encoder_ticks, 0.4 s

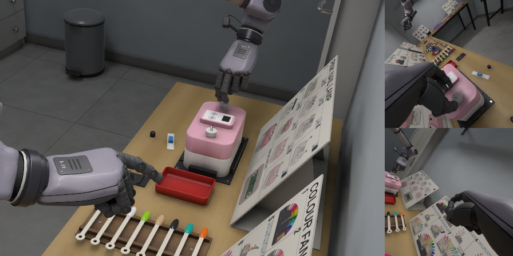R joints -34 23 127 66 -38 -53, 329 -200 293, 35 33 -88, 64 60 48, 0, tips 32 78 95, 26 110 122, 5 41 64, -11 37 59, -27 36 54. L joints 9 33 60 67 -92 -120, 331 458 146, 0 0 -100, 17 99 0, 32, tips 15 -23 124, 23 -70 125, 5 -70 125, -11 -40 66, -27 -38 60. Torso joints 700. Base. Camera 537 -690 759, -20 82 -53, 95 30 10
1665,2314,3491,2798,1619,1446,0,32,78,95,26,110,122,5,41,64,-11,37,59,-27,36,54,2148,2426,2733,2810,1003,678,32,15,-23,124,23,-70,125,5,-70,125,-11,-40,66,-27,-38,60,700,0,0,2048

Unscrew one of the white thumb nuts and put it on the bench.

1665,2315,3491,2798,1619,1446,0,32,79,95,27,110,122,5,41,64,-11,37,58,-27,36,54,2230,2378,2616,2679,942,501,32,15,-23,124,22,-70,125,5,-70,125,-11,-40,66,-27,-38,60,700,0,0,2048
